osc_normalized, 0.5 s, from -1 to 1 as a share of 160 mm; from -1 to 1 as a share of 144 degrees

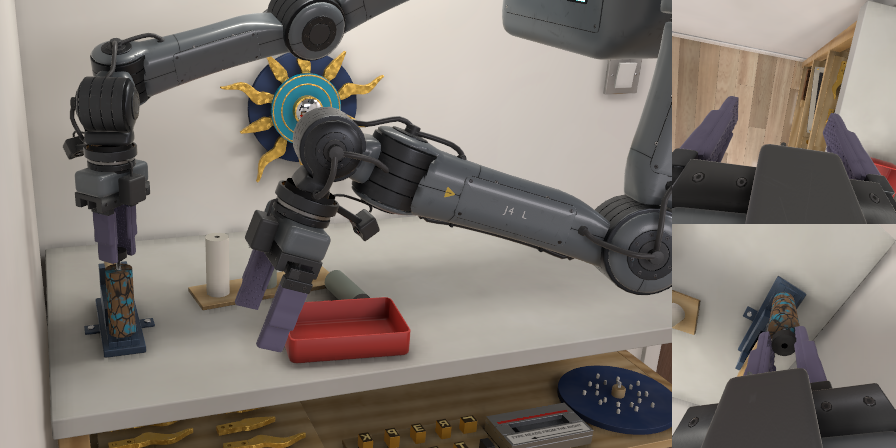R 645 -155 154, 0 0 -100, 75 66 0, 25. L 516 160 185, 36 0 -93, 0 -100 0, 94. Base. Camera 717 964 609, -31 -88 -35, -95 32 3

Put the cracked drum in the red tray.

[-0.023, -0.106, 0.152, 0.000, 0.000, -0.017, 0.79, 0.053, -0.208, -0.015, -0.013, -0.037, -0.036, -0.36, 0.000, 0.000, 0.000]
